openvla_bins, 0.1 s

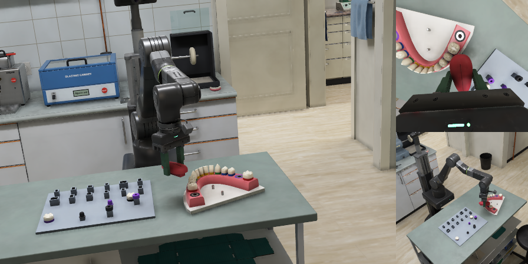R -73 110 1609, 8 95 31, -70 27 -66, 47. Base. Camera 1567, -8 -95 -30

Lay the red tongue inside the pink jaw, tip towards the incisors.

147 126 129 128 139 132 85 128 128 128
